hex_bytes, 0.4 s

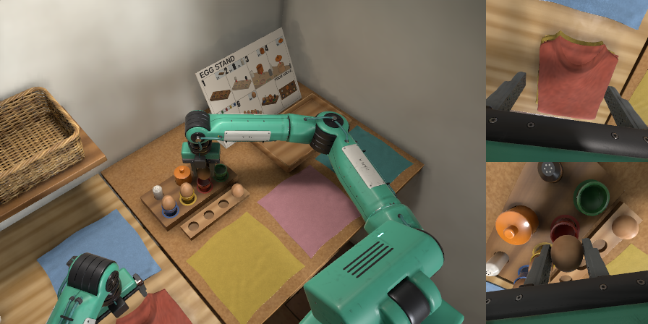R -119 953 710, 0 100 0, 100 0 -2, 42. L -280 901 268, 0 100 -1, 72 0 69, 110. Base. Camera 1070, 1 79 62, 100 -1 0

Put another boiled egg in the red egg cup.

8137E58EF800800800A73800800800800800800000800800800
